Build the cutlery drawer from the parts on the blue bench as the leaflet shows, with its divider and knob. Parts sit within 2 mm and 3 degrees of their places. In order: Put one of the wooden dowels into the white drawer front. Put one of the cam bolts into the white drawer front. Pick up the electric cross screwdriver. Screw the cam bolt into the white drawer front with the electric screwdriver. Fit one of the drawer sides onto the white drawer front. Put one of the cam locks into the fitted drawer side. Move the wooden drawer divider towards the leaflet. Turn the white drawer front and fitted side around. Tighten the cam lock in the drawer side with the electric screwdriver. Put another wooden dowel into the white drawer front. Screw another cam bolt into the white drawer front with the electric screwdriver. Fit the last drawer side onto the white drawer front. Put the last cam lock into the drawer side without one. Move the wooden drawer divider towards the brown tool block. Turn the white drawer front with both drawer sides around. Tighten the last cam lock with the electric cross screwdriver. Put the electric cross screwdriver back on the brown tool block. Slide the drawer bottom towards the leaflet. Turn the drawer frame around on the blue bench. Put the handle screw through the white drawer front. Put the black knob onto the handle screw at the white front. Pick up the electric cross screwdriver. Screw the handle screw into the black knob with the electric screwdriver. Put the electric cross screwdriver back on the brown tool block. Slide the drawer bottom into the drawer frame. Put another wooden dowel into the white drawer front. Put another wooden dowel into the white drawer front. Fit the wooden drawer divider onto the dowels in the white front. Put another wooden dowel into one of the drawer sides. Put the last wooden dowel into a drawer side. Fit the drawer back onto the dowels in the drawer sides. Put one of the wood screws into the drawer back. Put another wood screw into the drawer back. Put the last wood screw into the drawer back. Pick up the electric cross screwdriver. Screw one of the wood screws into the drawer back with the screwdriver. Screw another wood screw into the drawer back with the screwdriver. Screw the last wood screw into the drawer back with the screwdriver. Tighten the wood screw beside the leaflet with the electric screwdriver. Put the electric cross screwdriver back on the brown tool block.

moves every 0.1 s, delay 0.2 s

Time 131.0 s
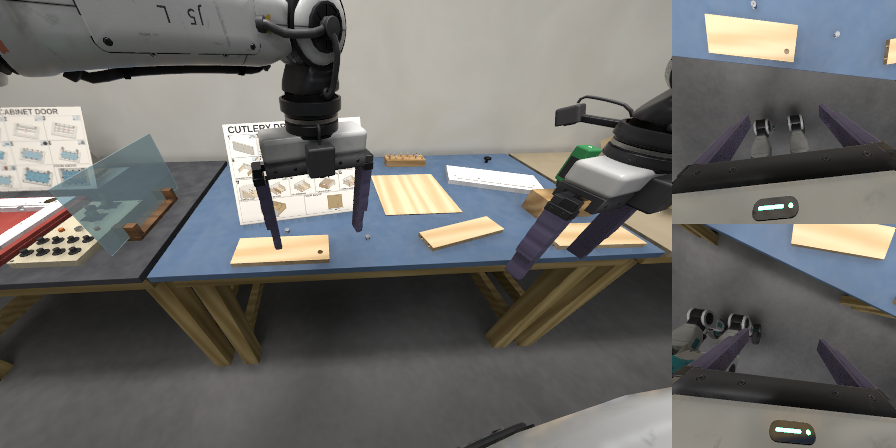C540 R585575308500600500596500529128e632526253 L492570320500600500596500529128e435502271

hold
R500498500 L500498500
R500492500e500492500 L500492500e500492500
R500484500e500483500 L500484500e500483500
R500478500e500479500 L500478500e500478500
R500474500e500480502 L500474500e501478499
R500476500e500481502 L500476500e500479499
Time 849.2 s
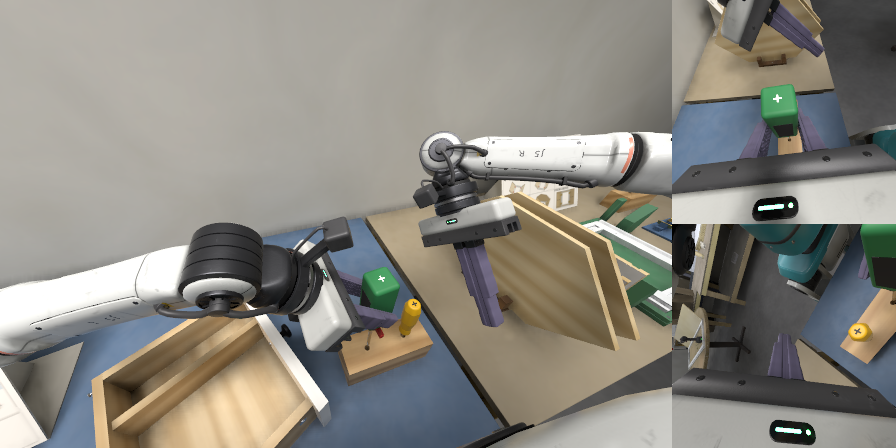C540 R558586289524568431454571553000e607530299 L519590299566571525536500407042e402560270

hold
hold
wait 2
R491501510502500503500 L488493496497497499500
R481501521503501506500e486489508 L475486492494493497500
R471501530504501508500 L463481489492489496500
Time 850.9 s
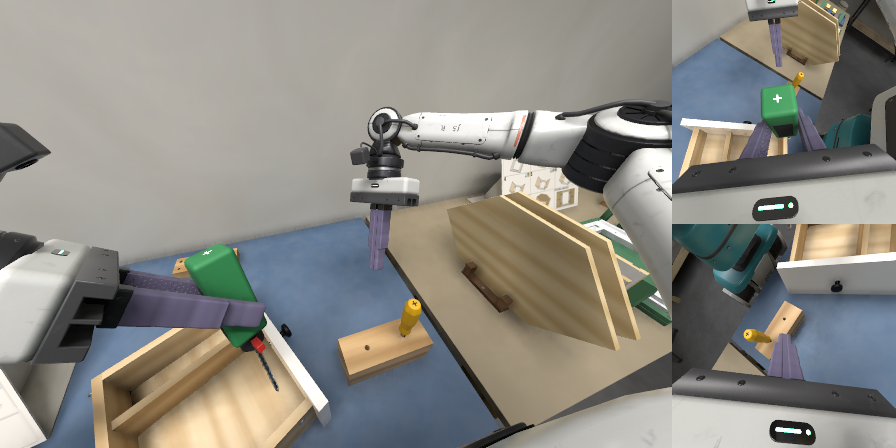C540 R514596322489585448434533568000e581530313 L468564284565570530571457445042e367549226

R451524508507501511500e483514506 L454478486488487494500
R451524509508501511500e483514505 L455483486489486494500
R451524509509501511500 L456490486489486494500
R451523509509502511500 L457501487489487494500
R452523509508502510500 L458511488489487494500
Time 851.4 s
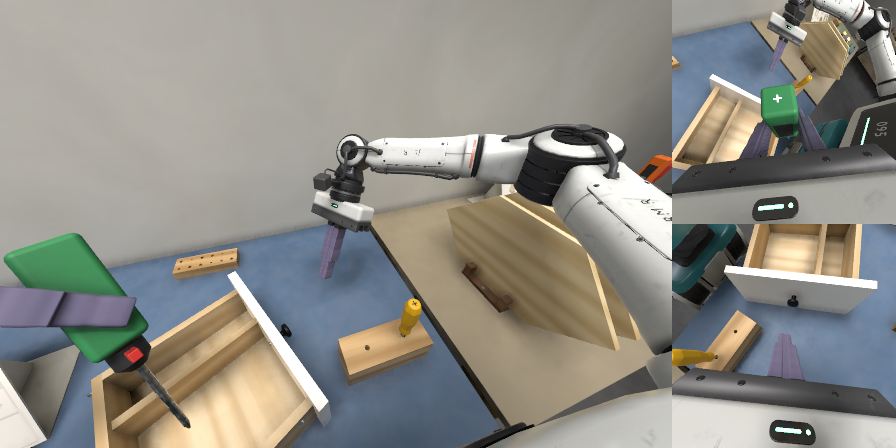C540 R487609328472588461430509571000e571538317 L443554276565569532576440475042e365543198

R452523509508501510500 L460522488489486494500
R451523509509501510500 L462529489489486494500
R452522508509501510500 L464534489489487494500
R454521508509501510500 L465535489489487495500e512491476
R462518507507501509500 L471529490491490496500e509493483
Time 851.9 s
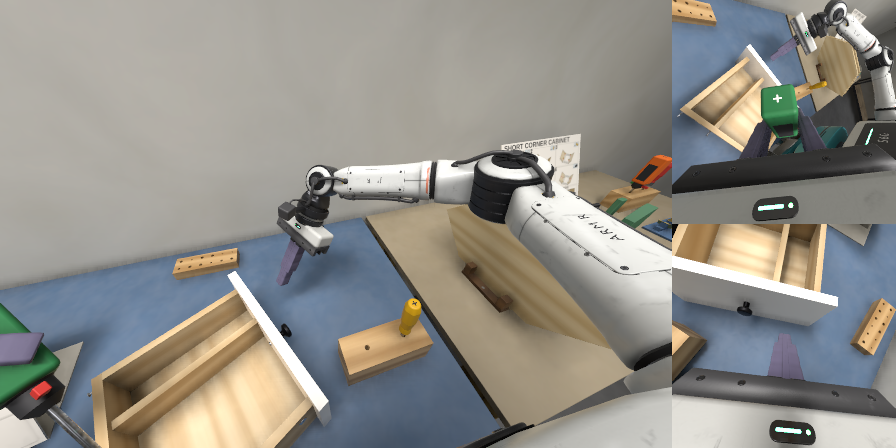C540 R461621333456586475431486572000e557547318 L422567270565568534570429507042e372535173

R473513505505501506500 L478521493492490496500e506494491
R486507503503501503500 L489511497484483492500
L497502499476474487500
R500500500501501501500 L501500500472470485500
L501499500471470484500
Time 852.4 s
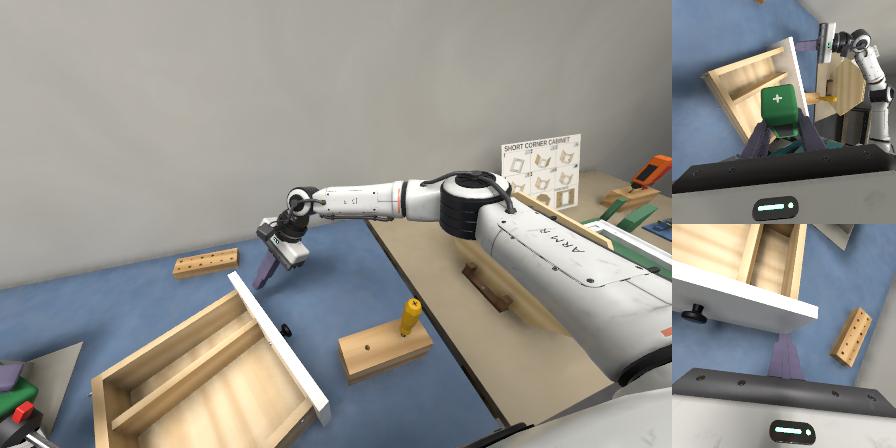C540 R449627335448584482434475571000e550552317 L412577267564568535550428548042e375532168

L500499500472470484500
L498500499473471485500
L492508497481479489500
L483517495490488494500
L474526492492490495500
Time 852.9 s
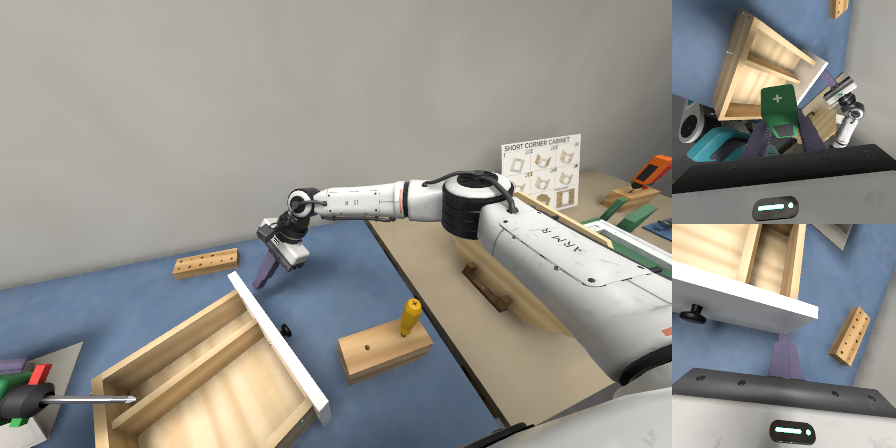C540 R449627335448584483434474571000e550552317 L410579267564568535496457590042e375528168

R500500500 L468532490491489494500
L466535489490488494500
L466536489490488494500
L466535489490487495500
L466535489490487495500
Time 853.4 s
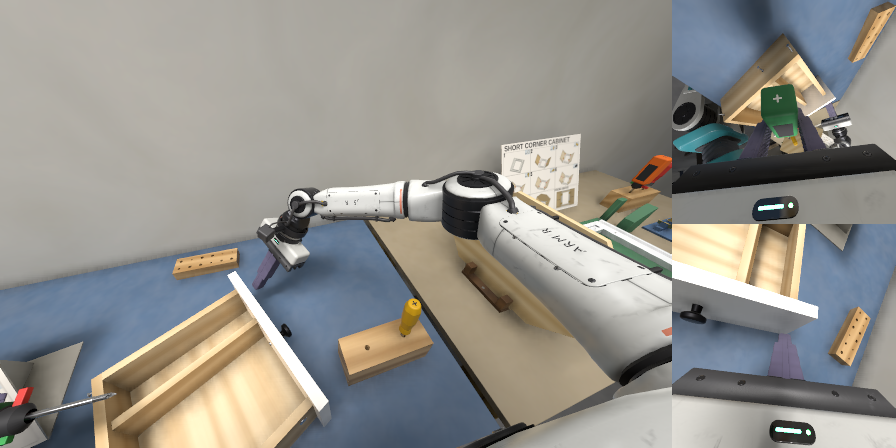C540 R449627335448584483435474571000e551552317 L394596262565567537473475593042e375527170

L466535489490488494500
L466535489490488494500
L466535490489488494500
L466536489489488494500
L466535489490488494500
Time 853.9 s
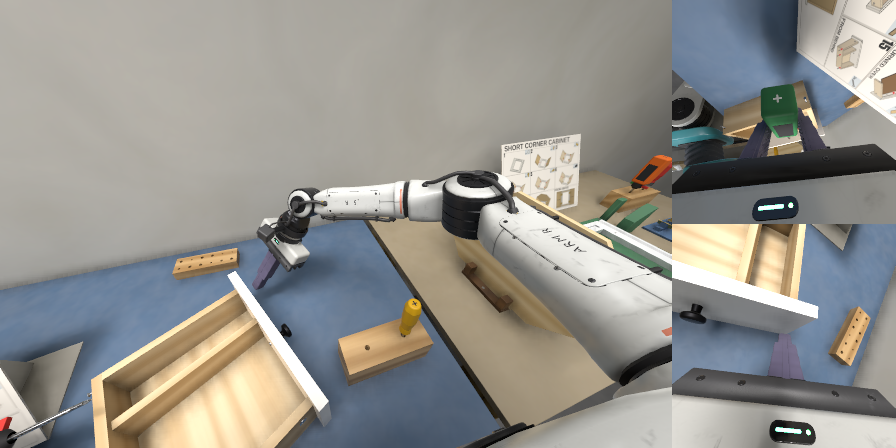C540 R449627335448584483435474571000e551552317 L375616256563567539450497586042e370534177

L468533490491488494500
L474527492492490495500
L481519495494493497500
L490510497
hold
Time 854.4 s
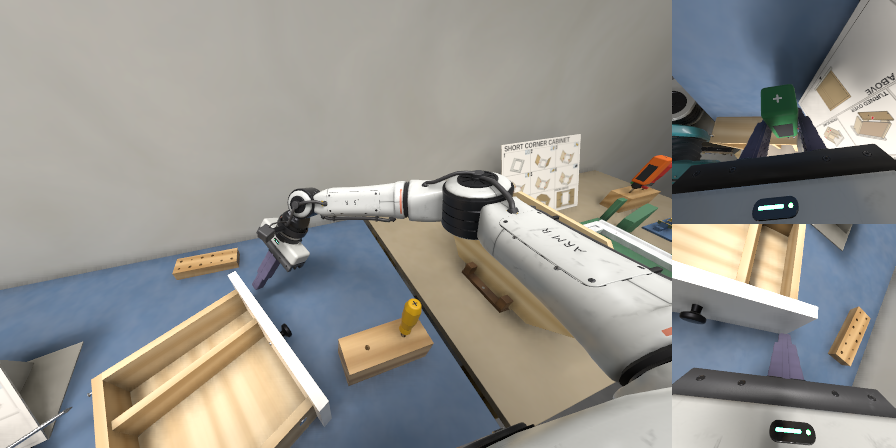C540 R449627335448584483434474571000e551552317 L359632251563566541435517574042e367546186

hold
hold
hold
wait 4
L500498501500499500500
hold
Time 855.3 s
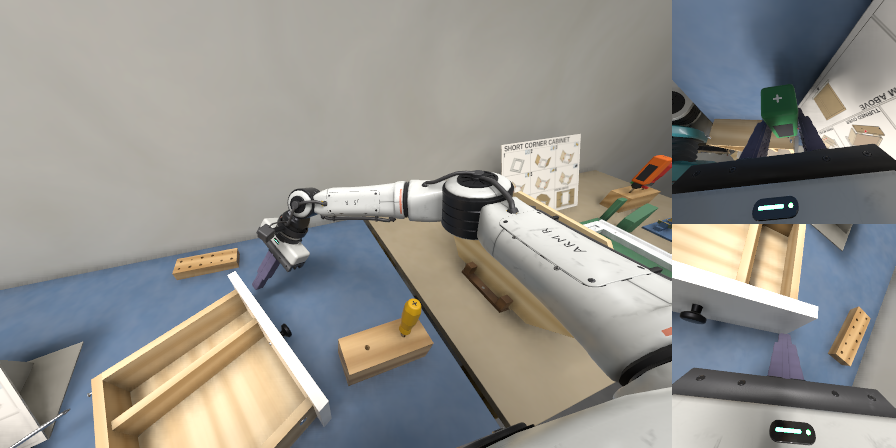C540 R449627335448584483434474571000e551552317 L359633251562567541434517574042e367547186

hold
hold
R495500497
R490500494500499500500
R490500494
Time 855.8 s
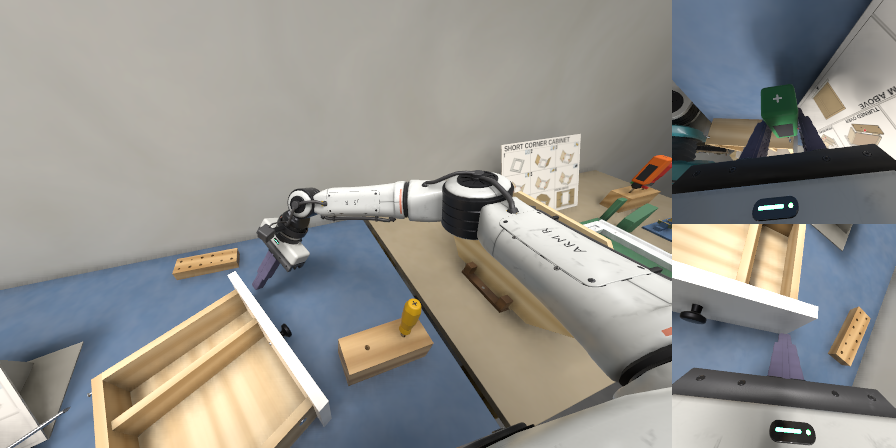C540 R448627335448584483434474571000e550552317 L358633251562567541434517573042e367546186

R494500495
R496500497
R497499497
R497499497
hold
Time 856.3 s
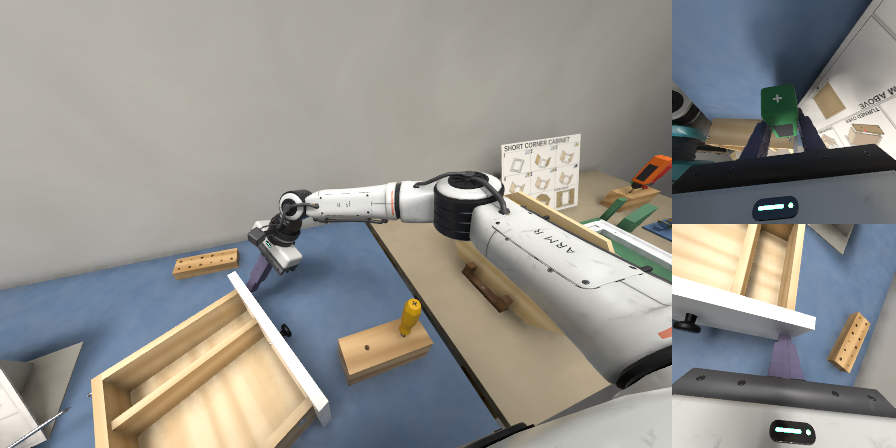C540 R445627333448584483434474570000e547552317 L358633251562567541434517573042e367546186

hold
hold
hold
L506499505
L511499510500501500500
